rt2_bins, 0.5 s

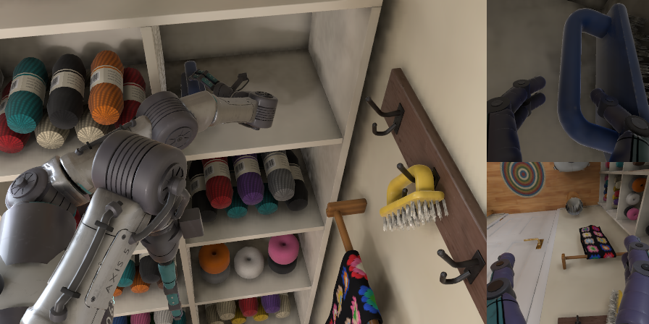R 235 -69 292, 6 0 -100, 0 100 0, 83, tips 0 -50 96, 8 49 97, -8 49 97. L 301 500 78, -68 72 -13, 19 -1 -98, 36, tips 0 24 96, 8 -23 97, -8 -23 97. Camera 269 -363 798, 10 65 -75, 99 -15 0

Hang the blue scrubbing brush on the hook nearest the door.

0 128 128 128 128 128 128 0 128 128 128 128 128 128 128 128 128 124 133 127 128 128 135 167 128 124 128 128 132 128 128 131 128
